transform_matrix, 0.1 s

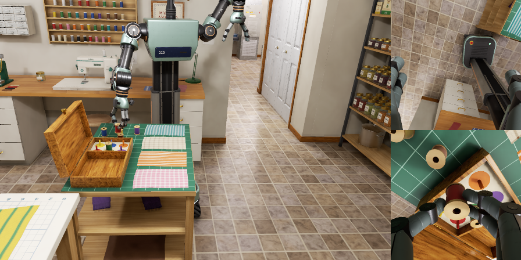R 535 -385 979, 13 -18 -98, 80 60 -1, 21, tips 0 -21 145, 12 17 146, -12 18 146. L 315 327 1371, 0 0 -100, 0 -100 0, 126, tips 0 75 145, 12 -74 147, -12 -74 147. Base. Camera 2010 -467 1582, -87 29 -40, 30 95 3
right matrix: -0.591 0.797 0.128 0.535 0.776 0.604 -0.180 -0.385 -0.221 -0.007 -0.975 0.979; gripper: 0.021; thumb: 0.000 -0.021 0.145; index: 0.012 0.017 0.146; middle: -0.012 0.018 0.146
left matrix: 1.000 0.000 -0.001 0.315 0.000 -1.000 0.000 0.327 -0.001 0.000 -1.000 1.371; gripper: 0.126; thumb: 0.000 0.075 0.145; index: 0.012 -0.074 0.147; middle: -0.012 -0.074 0.147
base: 0.000 0.000 0.000

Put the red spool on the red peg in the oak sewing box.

right matrix: -0.490 0.865 0.112 0.561 0.841 0.503 -0.198 -0.419 -0.228 -0.003 -0.974 0.979; gripper: 0.006; thumb: 0.000 -0.011 0.142; index: 0.012 0.011 0.144; middle: -0.012 0.010 0.144
